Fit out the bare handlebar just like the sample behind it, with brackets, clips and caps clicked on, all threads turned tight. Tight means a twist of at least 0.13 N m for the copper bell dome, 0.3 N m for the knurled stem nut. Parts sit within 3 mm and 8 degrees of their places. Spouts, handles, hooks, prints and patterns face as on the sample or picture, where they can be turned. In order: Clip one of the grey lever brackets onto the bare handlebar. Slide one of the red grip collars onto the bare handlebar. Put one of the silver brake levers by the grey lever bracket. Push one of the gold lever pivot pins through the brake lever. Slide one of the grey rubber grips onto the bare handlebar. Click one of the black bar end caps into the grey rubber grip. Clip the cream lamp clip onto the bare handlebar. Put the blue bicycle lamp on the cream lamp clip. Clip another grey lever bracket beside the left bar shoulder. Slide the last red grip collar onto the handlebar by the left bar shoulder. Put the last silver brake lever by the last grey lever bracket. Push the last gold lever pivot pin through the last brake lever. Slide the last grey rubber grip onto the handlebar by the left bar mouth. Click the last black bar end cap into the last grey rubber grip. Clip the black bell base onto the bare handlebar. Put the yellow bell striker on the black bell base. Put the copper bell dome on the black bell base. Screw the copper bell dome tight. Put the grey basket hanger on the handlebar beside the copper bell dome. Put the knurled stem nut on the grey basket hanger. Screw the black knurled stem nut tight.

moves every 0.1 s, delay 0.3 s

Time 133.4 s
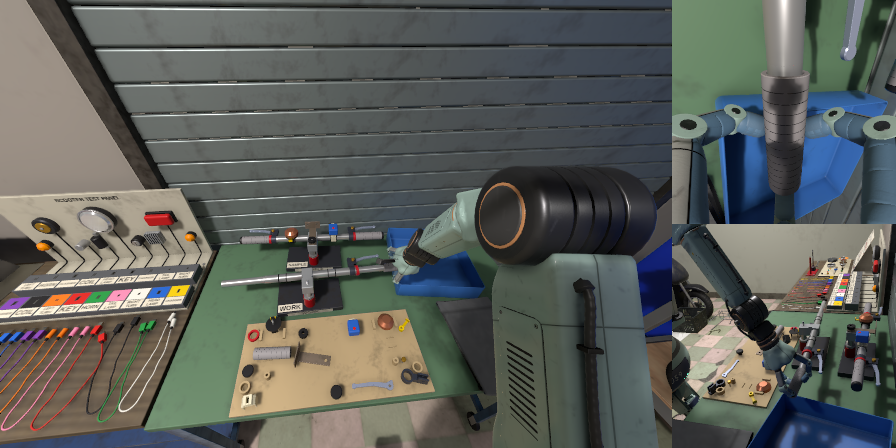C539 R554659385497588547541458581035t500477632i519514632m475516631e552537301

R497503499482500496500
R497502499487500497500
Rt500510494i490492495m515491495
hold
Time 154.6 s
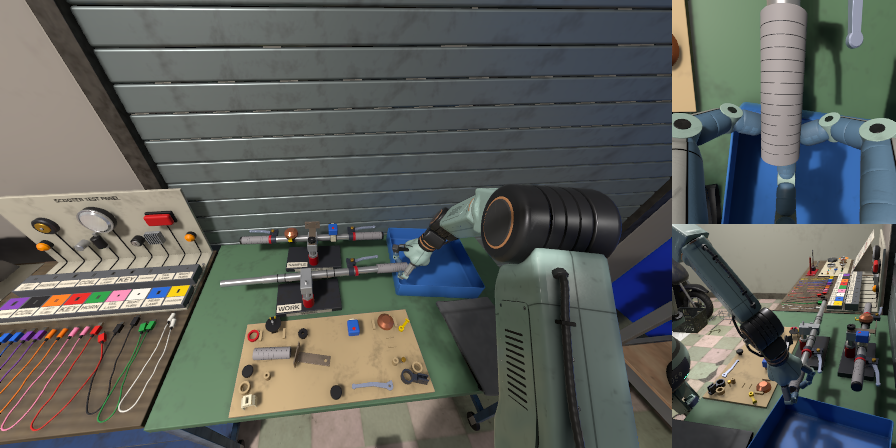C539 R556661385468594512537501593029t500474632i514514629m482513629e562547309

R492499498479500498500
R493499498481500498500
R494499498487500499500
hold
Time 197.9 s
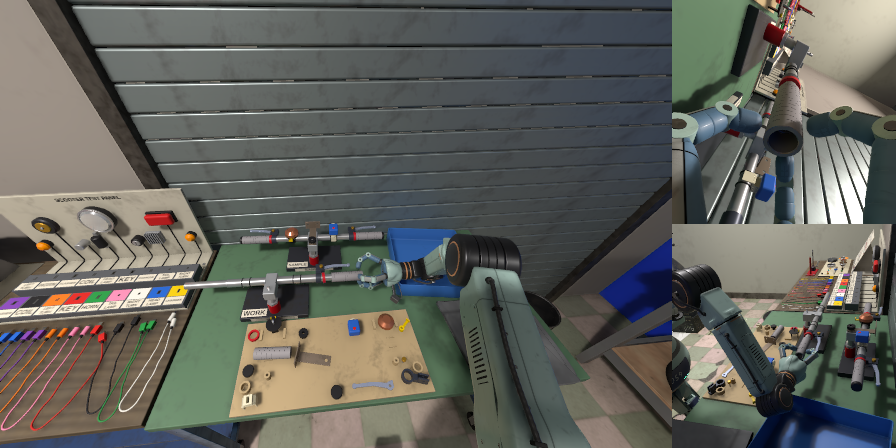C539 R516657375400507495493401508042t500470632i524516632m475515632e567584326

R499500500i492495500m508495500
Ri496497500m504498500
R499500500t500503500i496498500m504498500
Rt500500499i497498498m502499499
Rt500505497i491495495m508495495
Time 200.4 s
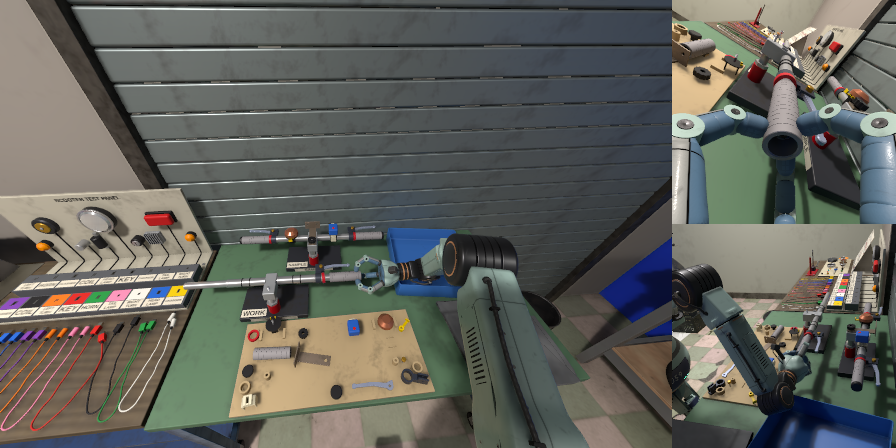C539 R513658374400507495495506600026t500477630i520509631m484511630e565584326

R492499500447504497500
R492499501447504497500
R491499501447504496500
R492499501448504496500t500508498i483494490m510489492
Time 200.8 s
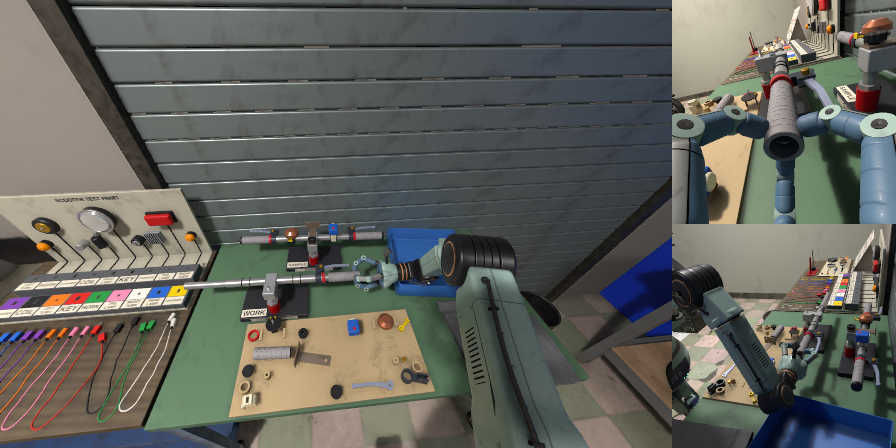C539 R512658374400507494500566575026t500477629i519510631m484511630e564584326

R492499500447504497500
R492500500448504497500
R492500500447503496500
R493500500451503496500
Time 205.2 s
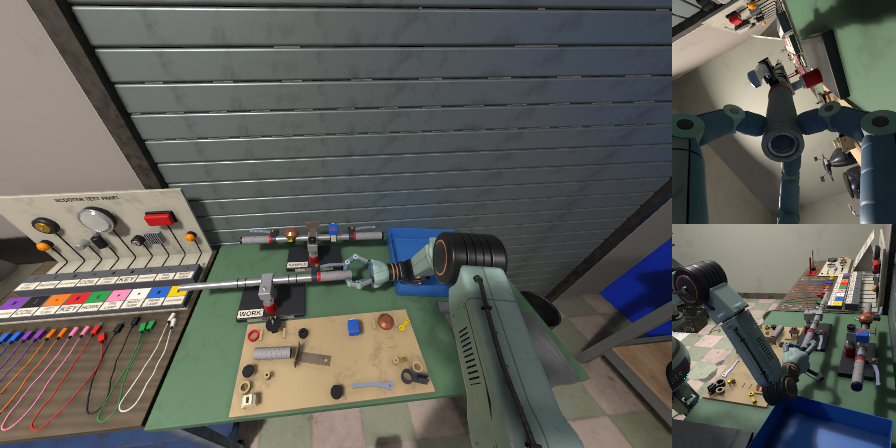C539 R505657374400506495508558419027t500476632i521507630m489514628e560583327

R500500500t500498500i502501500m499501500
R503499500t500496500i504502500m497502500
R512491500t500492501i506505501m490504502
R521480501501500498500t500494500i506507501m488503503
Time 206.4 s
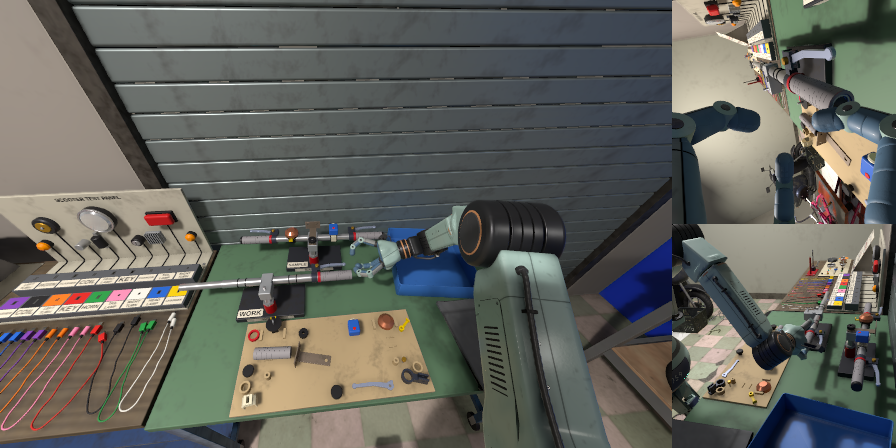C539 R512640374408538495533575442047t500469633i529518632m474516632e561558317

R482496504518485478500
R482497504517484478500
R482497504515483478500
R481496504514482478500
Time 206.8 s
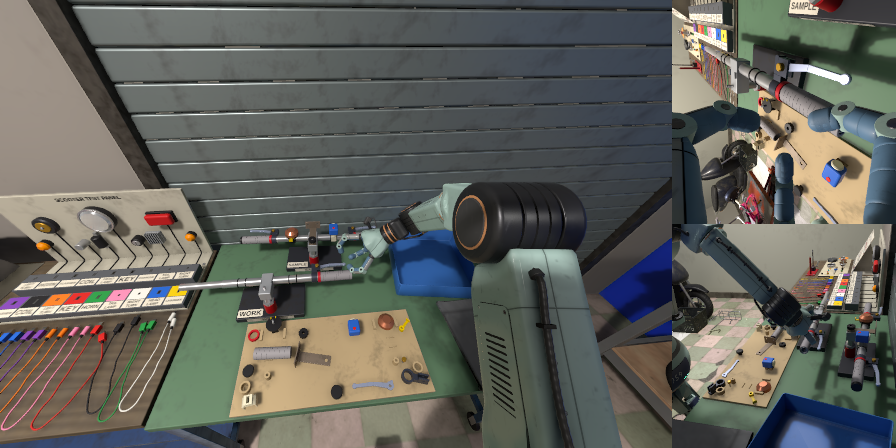C539 R505638376426567496566571475046t500469633i527515633m474516632e552546309

R481496504512481478500
R480497504511479477500
R478498504509479478500
R477497505507479478500
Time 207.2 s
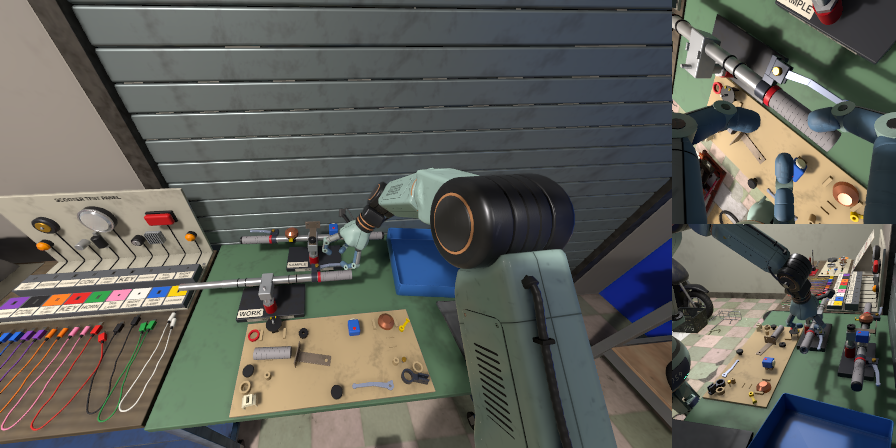C539 R499637377449586497586551504046t500469633i527515633m474516632e542541304

R475497506505479478500
R474497506503480480500
R483498504502488487500
hold
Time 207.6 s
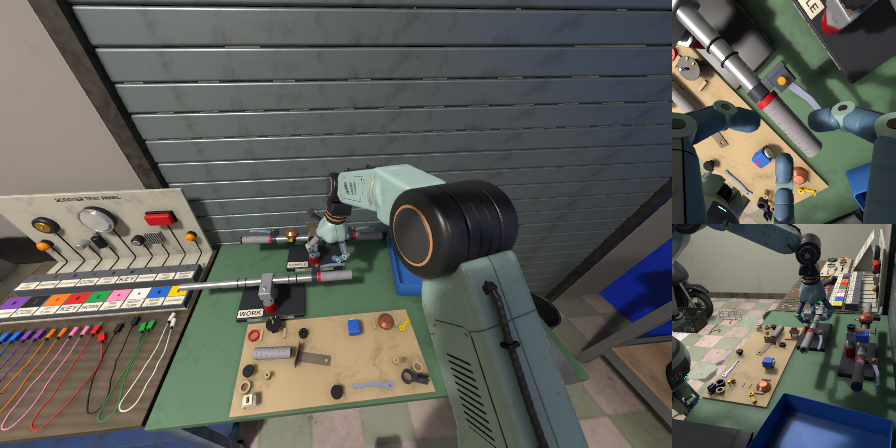C539 R490636379480598498591519538046t500469633i527515633m474516632e530543304

hold
hold
Rm499500501
Rt500494505i505503505m494503506
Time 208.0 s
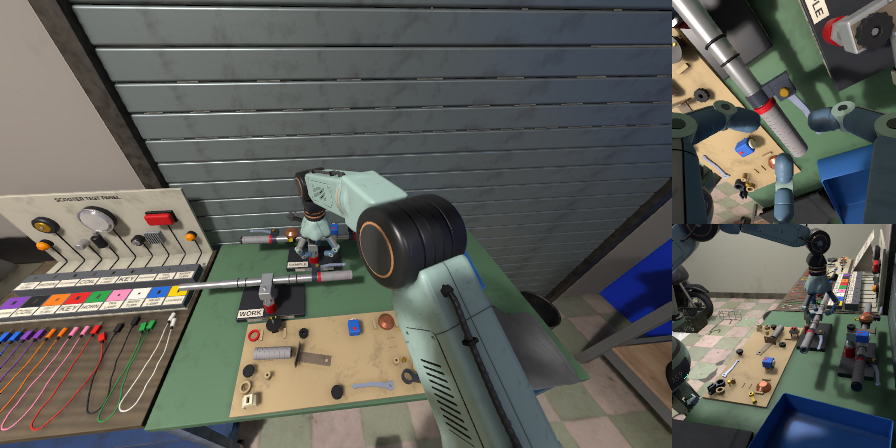C539 R483635381500600500584500555046t500469633i527515633m474516632e520550306

Rt500481513i518511514m481511514
Rt500463515i529517515m470517515
Rt500461509i534520509m466520509
Rt500470502m476514502
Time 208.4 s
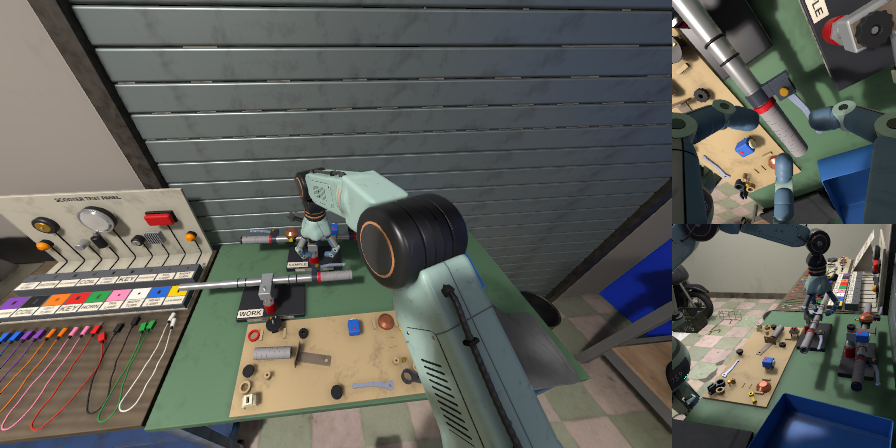C539 R483635381500600500584500554048t500468634i528516634m472516634e520550306

Rt500483498i516509498m484509498
hold
hold
hold
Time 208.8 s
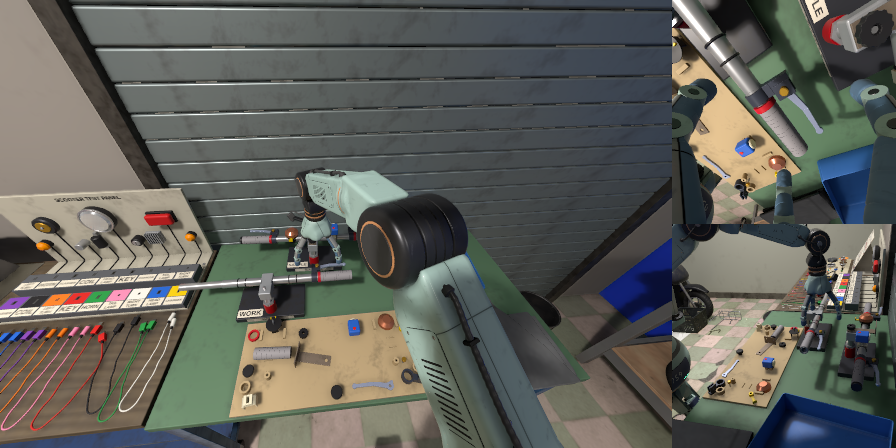C539 R483635381500600500584500554131t500426648i563536648m437537648e520550306

R495501498t500506500i495497500m505497500
R490501496t500513500i489494500m510494500
R488501496500499500500t500512500m510494500
R486501495t500509499i491495499m509495499
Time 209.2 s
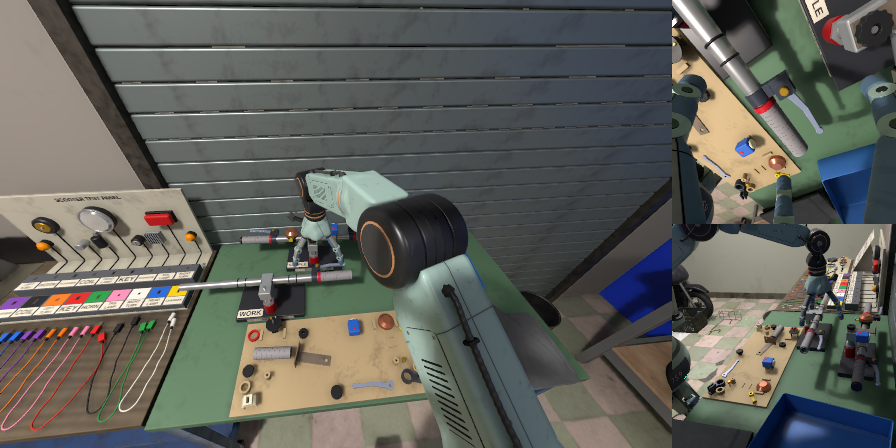C539 R483635381500600500584500554142t500418647i570540647m429541647e520550306

R485501495t500506500i490495500m509495500
R484501494t500505500i490494500m510495500
R482501494500499500500t500505500i489494500m510494500
R480501493t500507500i490494500m510494500
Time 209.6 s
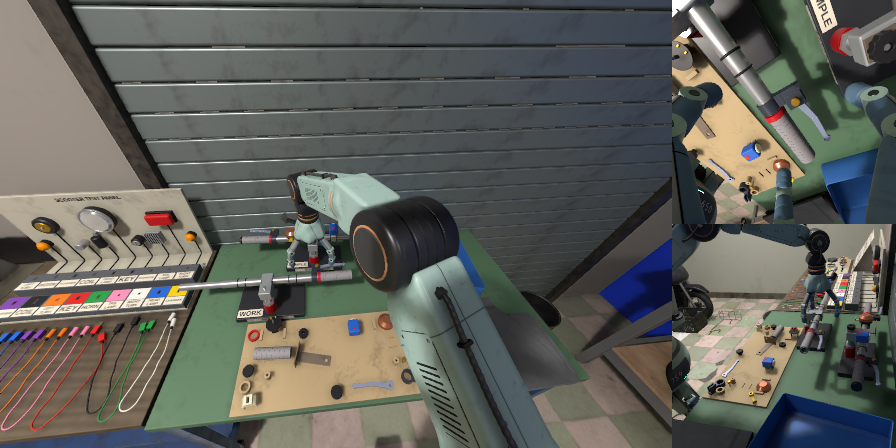C539 R478636379500600500583500555118t500432647i558533647m442533647e518550305

R480502493t500508500i490494500m510494500
R481501493500499500500t500508500i490494500m510494500
R481501493t500508500i490494500m510494500
R480501493t500508500i496497500m504497500
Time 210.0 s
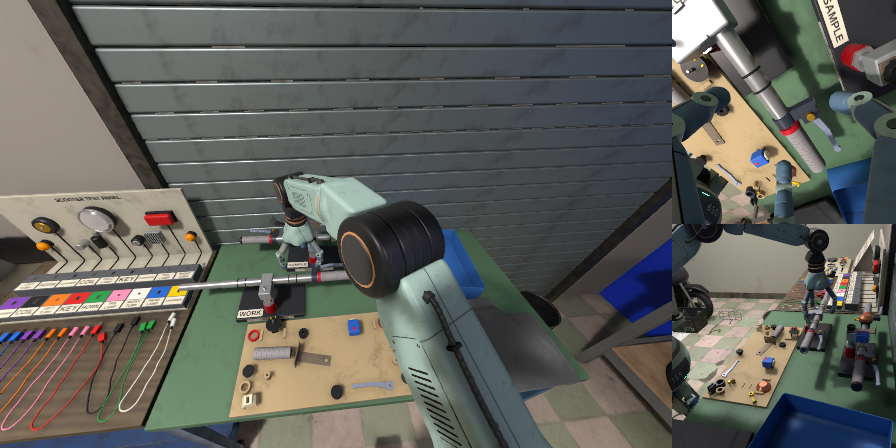C539 R470636376500600500583500556095t500440647i545526647m454527647e514552304

R480502494500499500500t500509500i496498500m504497500
R480501494t500511500m503498500
R481501493t500502500i495498499m505498499
R481501493500499501500t500508498i486492496m515492496
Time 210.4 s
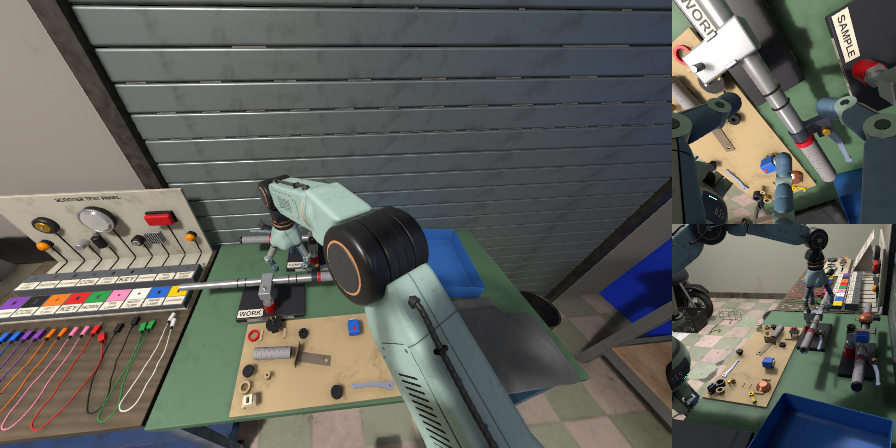C539 R461637373500600500582500557074t500450647i536521647m463521647e510554304

R481502493t500503499i497498499m503498499
R482501494500499500500t500512498i490494497m511494497
R483501494t500501501i507504502m493504502
R485501495
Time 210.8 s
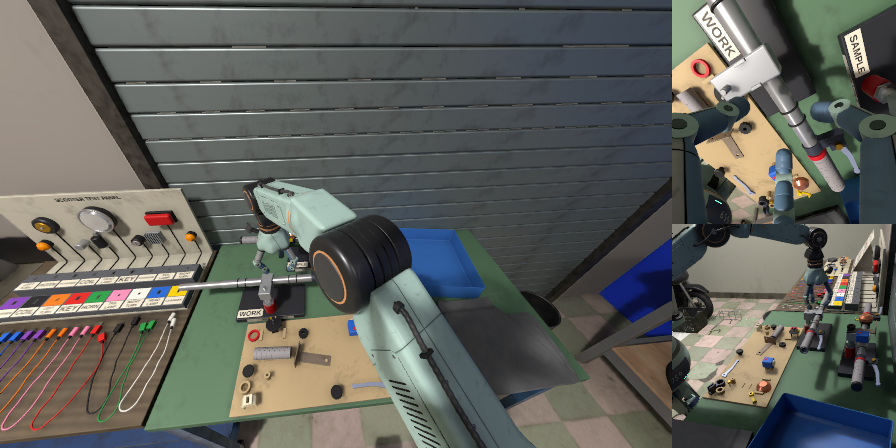C539 R454637370500600500582500558061t500457646i531518646m469518646e505557303

R487501495
R488501496
R489501497
R492501497
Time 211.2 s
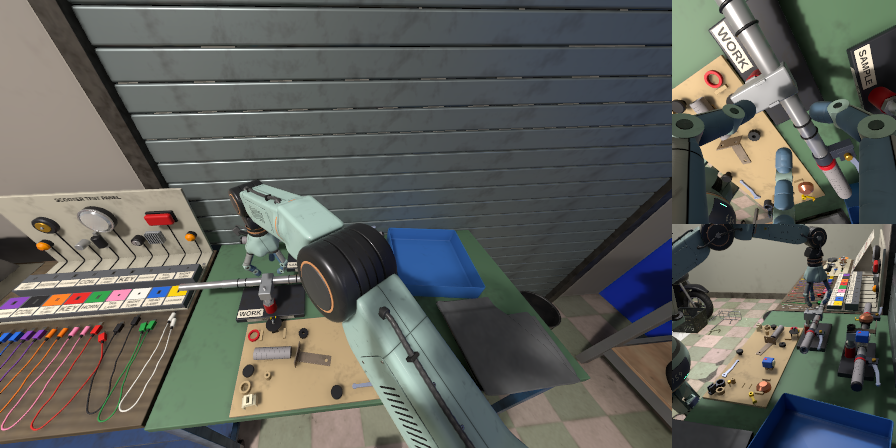C539 R446638368500600500581500559058t500462646i531518646m468518646e501560302

hold
R499500499
hold
R499500500
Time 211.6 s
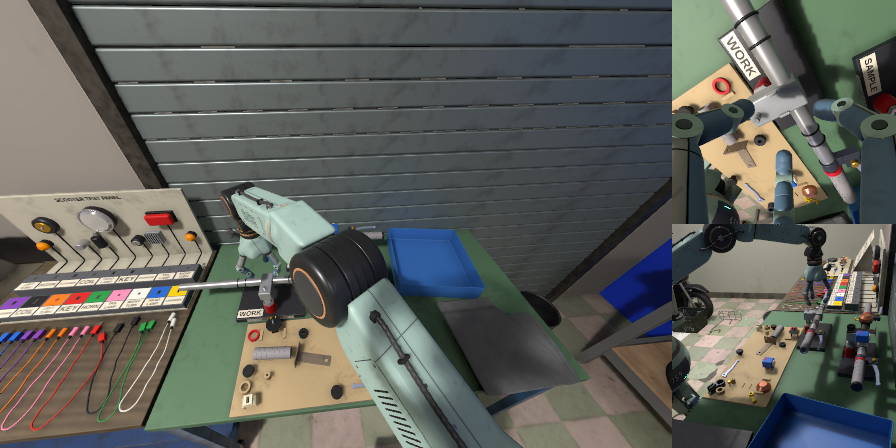C539 R442638366500600500581500559061t500461647i533519646m466519647e499563302

hold
R500500500
R500502500
R500512501
R499524502
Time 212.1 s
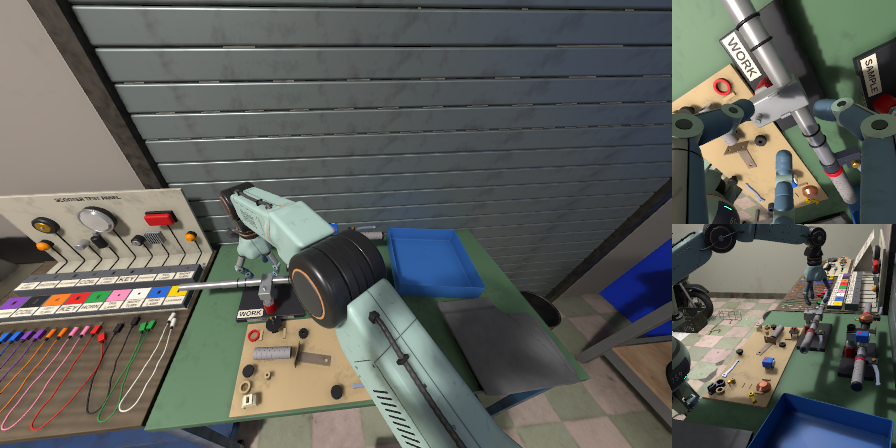C539 R441638366500600500581500559062t500461647i533519646m466519647e498563302

R499531502
R499531501
R500526501
R500520500
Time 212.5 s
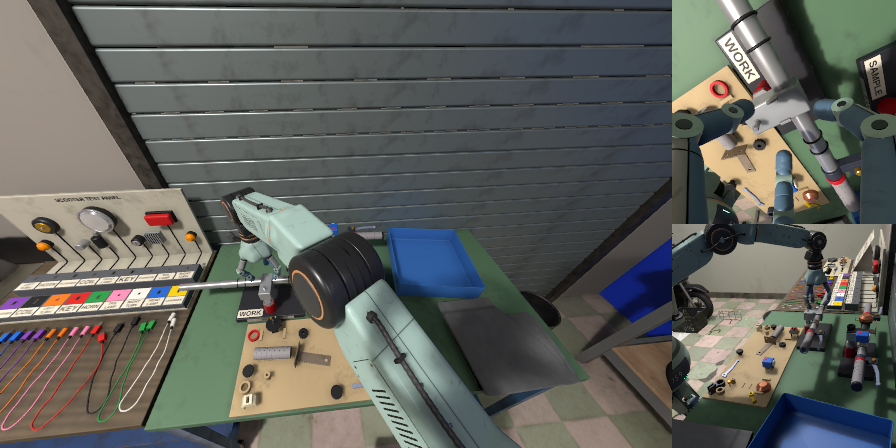C539 R441643367500600500581500559062t500461647i533520646m466519647e498565302

R500511500
hold
hold
hold
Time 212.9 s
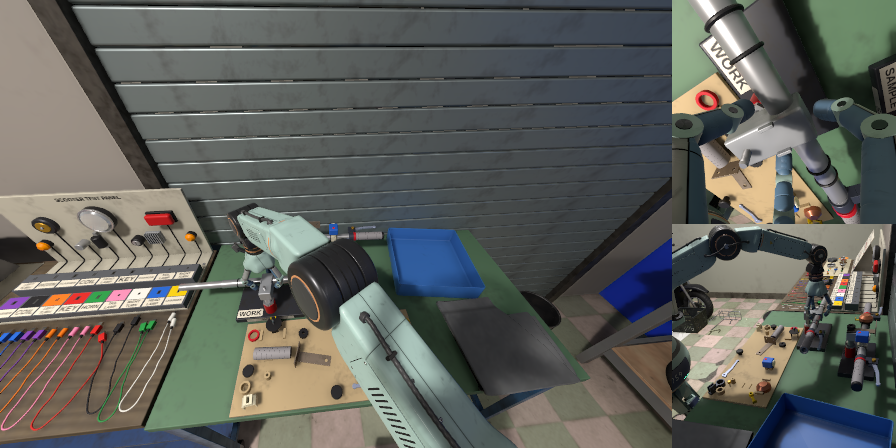C539 R441655367500600500581500559062t500461647i533520646m466519647e496569304

Rt500505500i496497500m504497500
hold
Rt500505500m504497500
Rt500505500i496498500m505498500
Rt500505500i496498500m505498500
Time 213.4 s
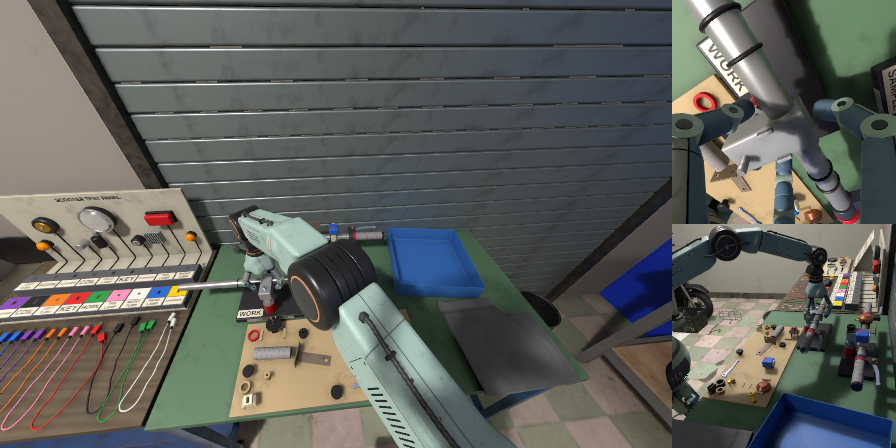C539 R441656367500600500581500559061t500461647i533519646m466519647e496570304

Rt500505500i496498500m505498500
Rt500505500i500501500m504497500
Rt500502500i501501500m504497500
Rt500511496i485491494m514492494
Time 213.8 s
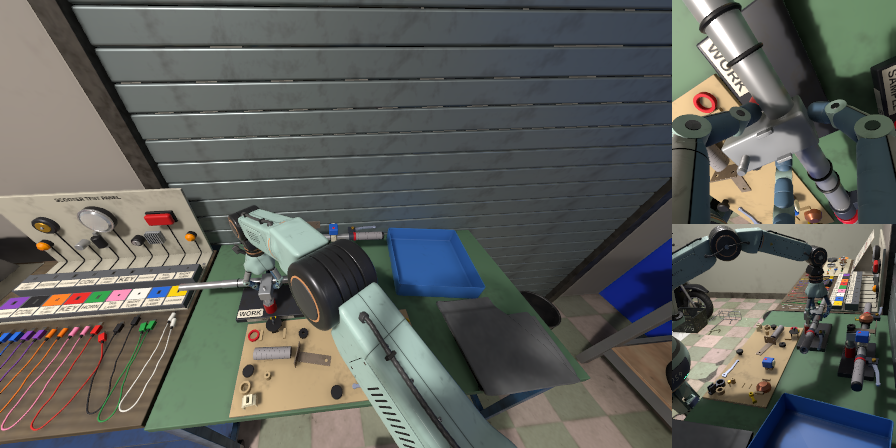C539 R441656367500600500581500559048t500469647i528516647m473516647e496570304

Rt500522490i470482484m528484484
Rt500531483i461478475m537478473
Ri463479476
R500499499500499500500
hold
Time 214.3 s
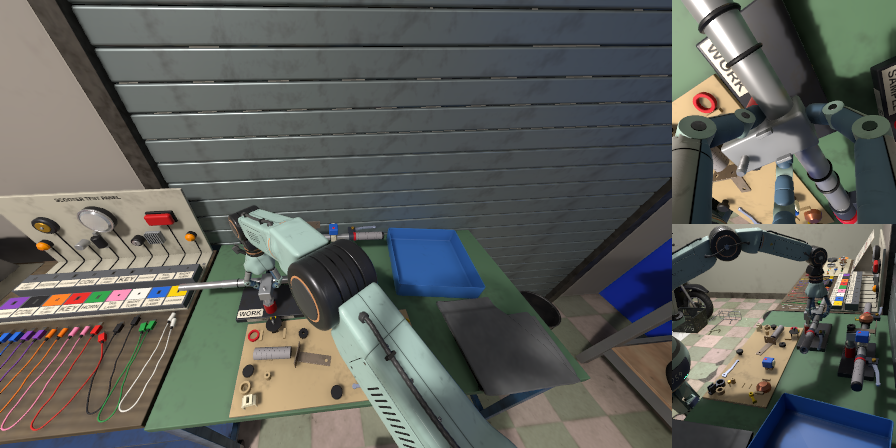C539 R441656367500600500581500559041t500473646i526515646m476514646e496570304

hold
R507499501
R515499502
R521499503
R525499503
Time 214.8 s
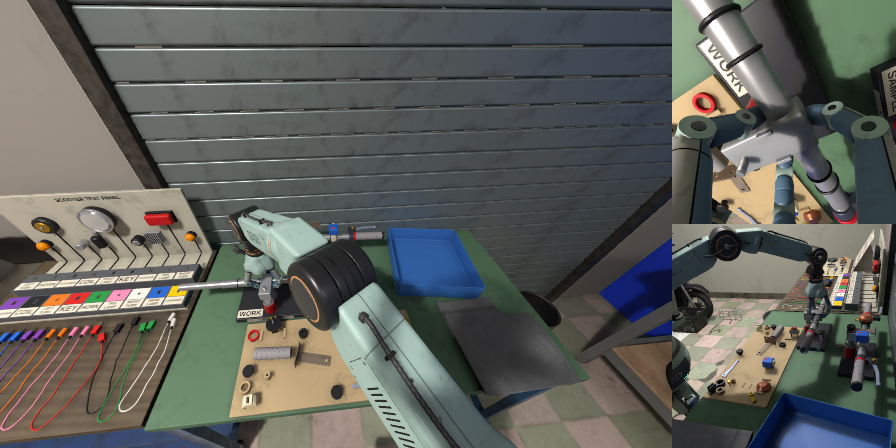C539 R441656367500600500581500559039t500474645i525515646m477514646e496570304

R529498503m534484476
R532498503
R531498504
R526498505
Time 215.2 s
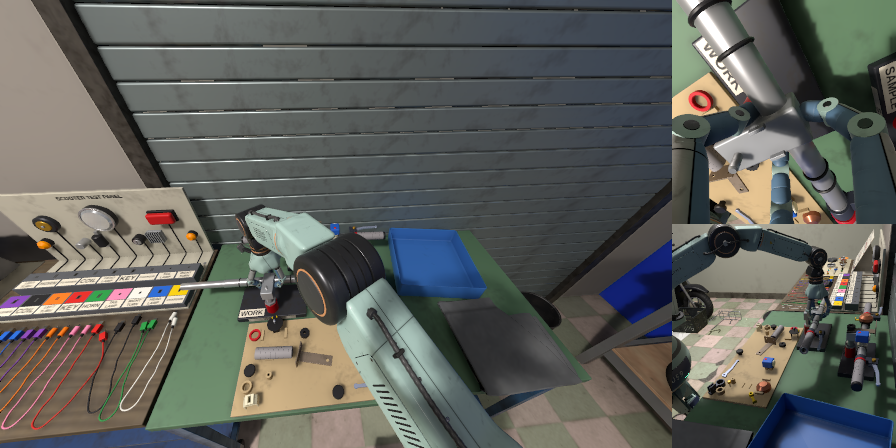C539 R445656368498600500581501558040t500466647i526508645m478507645e501566304

R524498505
R525498505
R527498506
R527498506
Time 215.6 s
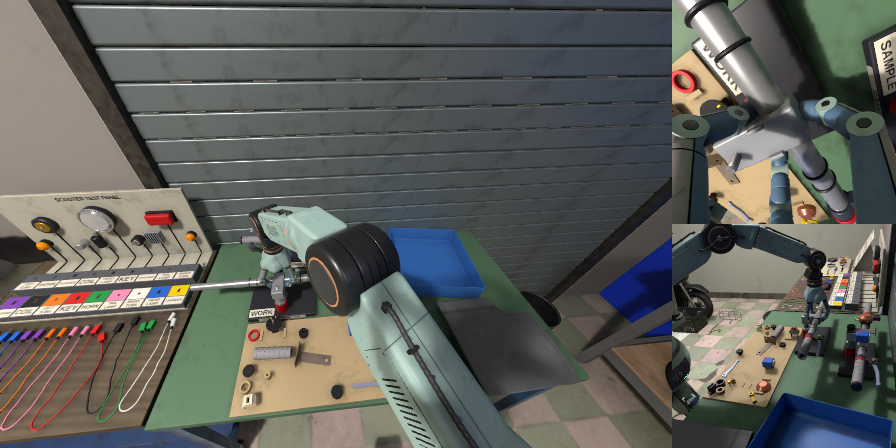C539 R453656369499600500581501558040t500466647i526507645m478507645e504562305

R527498506500500498500
R526497505
R526497505
R526497505501499499500
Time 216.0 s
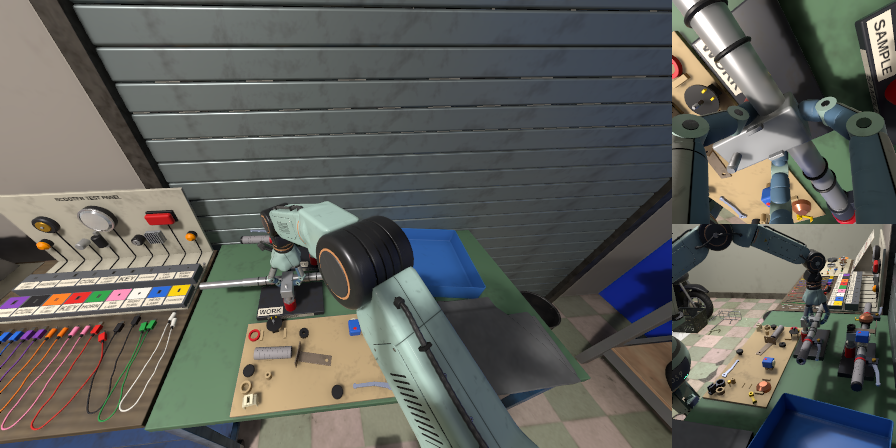C539 R460656370499600500581501558040t500466647i526507645m478507645e508559306

R526497506
R525497505
R519497504
hold
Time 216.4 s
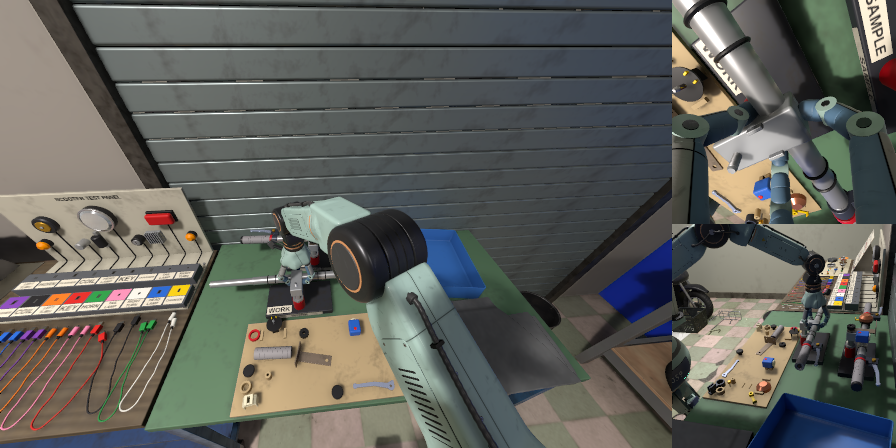C539 R467656371499600499582501558040t500466647i526507645m478507645e512556306

hold
hold
R501499500500500500500
hold
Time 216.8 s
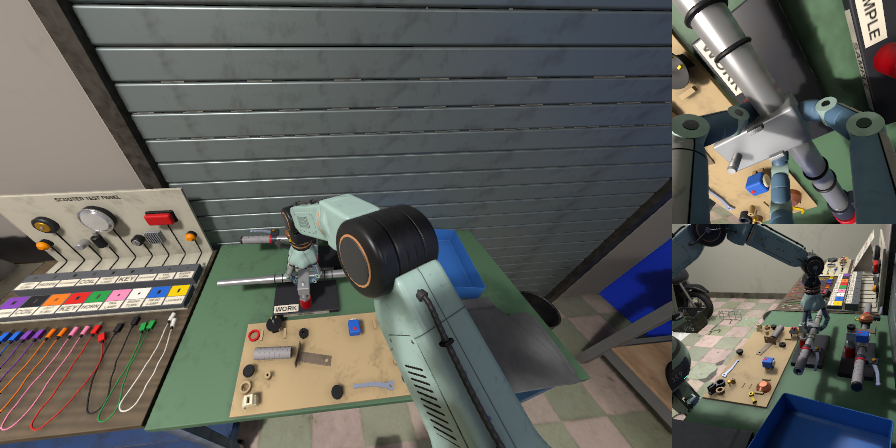C539 R472656372499600499581501558040t500466647i526508645m478507645e514555306

hold
R503499501i463483476
R500500500500500500500
hold
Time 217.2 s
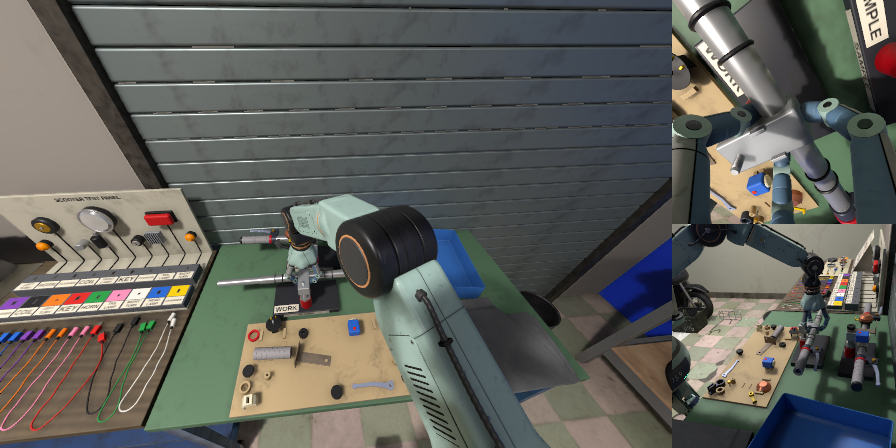C539 R472656372498600499582502558039t500469646i526510645m478510645e514555306

hold
hold
Rt500530486i465483478m533482478
Rt500515495i482491492m517490492
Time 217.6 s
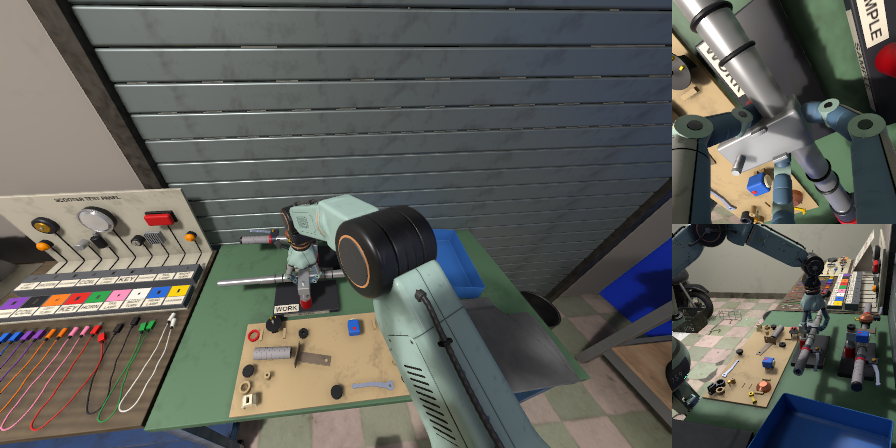C539 R471656372498600499582502558039t500470646i526511645m478511645e513555306

Rt500499500i500499500m500500501
Rt500498500i502501500m498501500
Rt500496500i503502500m497502500
Rt500492500i507506500m490506500
Rt500491500i507507500m489508500
Rt500495500i505506500
Rt500499500i501503500m497503500
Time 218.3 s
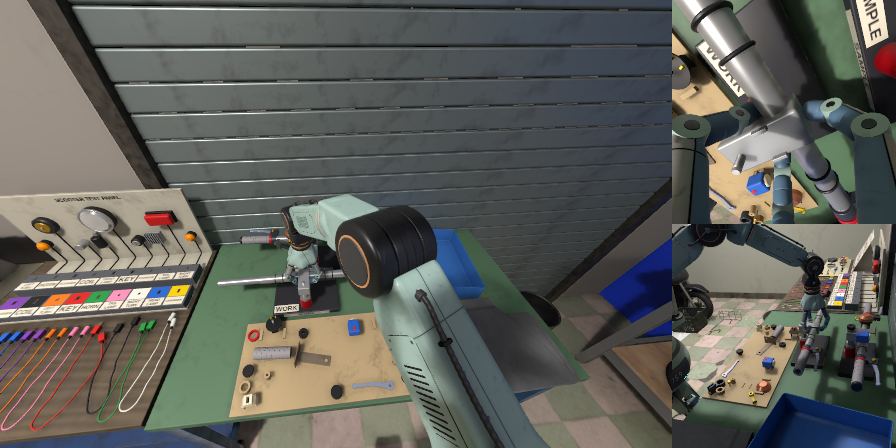C539 R472656372499600499582502558045t500467646i528512646m475512646e513555306

Rt500502500
hold
R502488501501499499500t500501500
R505470502501499498500
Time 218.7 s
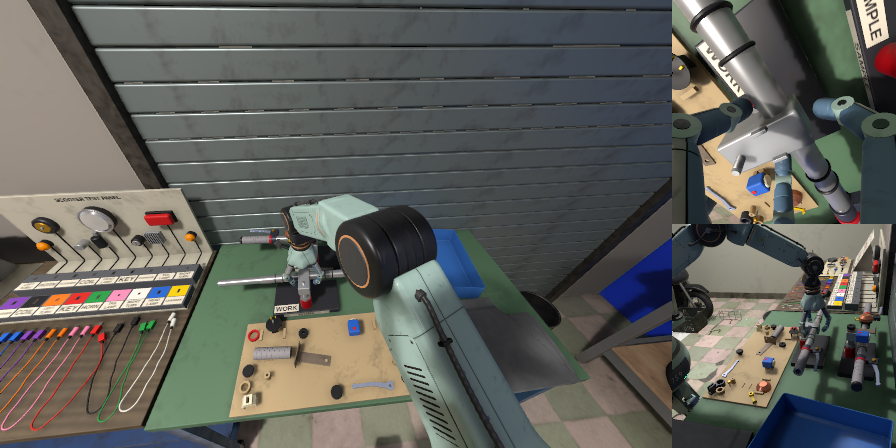C539 R472656372498600499582502558063t500460647i534519646m465519646e513555306

R505459502
R503459501
R501471500
R500487500
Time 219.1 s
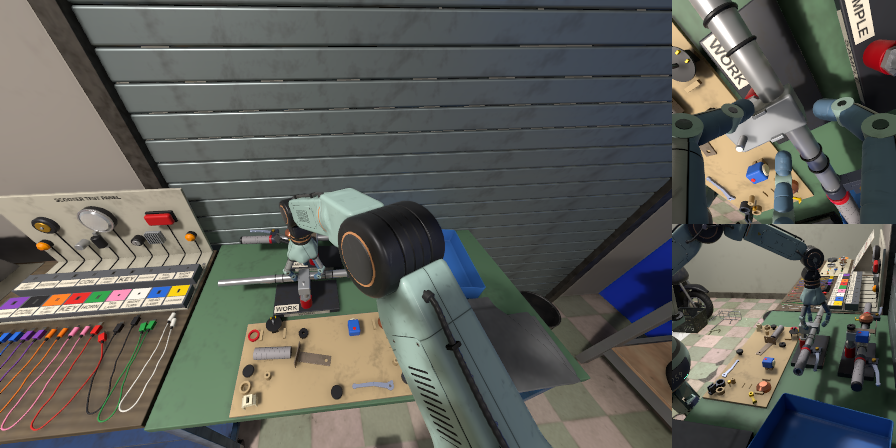C539 R473650373500600500581500558062t500461647i534519646m466519646e514552305

hold
hold
hold
hold
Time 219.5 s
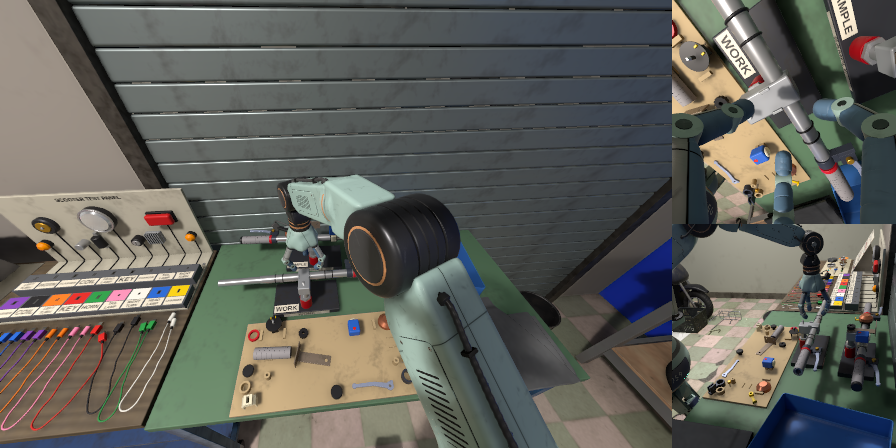C539 R473637373500600500581500559062t500461647i534519646m466519646e516548302

R491507485500499500500t500507500i495497501m506497501
R482514470500498500500t500502500i498499500m503499500
R476517458501496499500t500509498i488494497m512494497
R473519454501496499500t500505500i496498500m505498500
R472521452501495499500i497498501
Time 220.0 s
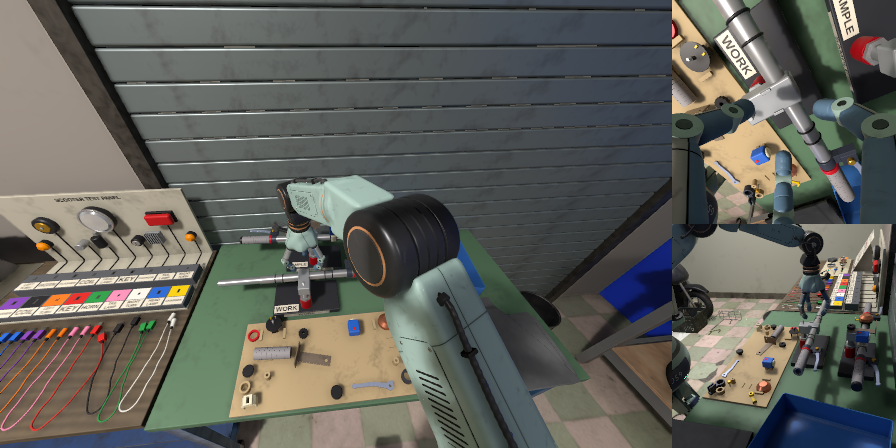C539 R472639371500600500581500559060t500462647i533519646m466519646e515547301

R472522451501494499500t500503501i499499502m501499502
R471521451500494499500t500506498i491495497m508495497
R471521451500494499500t500501500i499500500m501499500
R472521452501495499500i500501500
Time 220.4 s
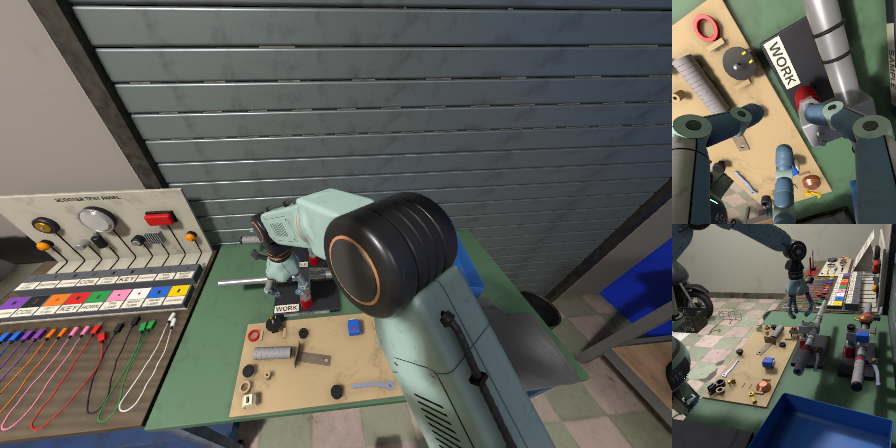C539 R461647352502600502577498564045t500470646i526515646m474515646e510543293

R472521451501495499500
R472521452500495500500i501501501m499501501
R474521455500496500500
R479522465500497500500
